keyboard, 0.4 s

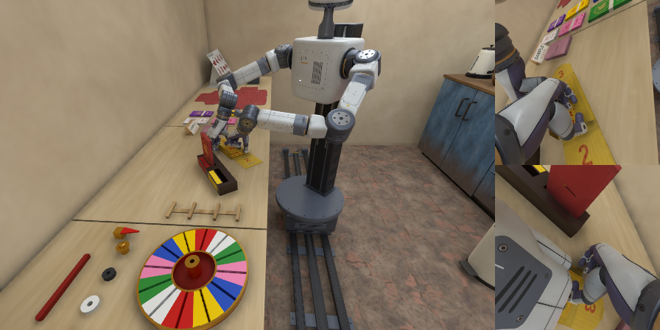R -138 517 958, 18 98 11, -82 21 -54, 21, tips 17 22 106, 17 72 108, 6 43 74, -10 40 66, -22 39 60. L -45 521 930, 1 100 -3, 54 -3 -84, 12, tips 17 -28 106, 18 -65 107, 6 -44 75, -10 -40 66, -22 -39 59. Base. Camera 525, -2 54 84, 100 4 0

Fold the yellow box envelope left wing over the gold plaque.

R> d7 f2 w5 L> z6
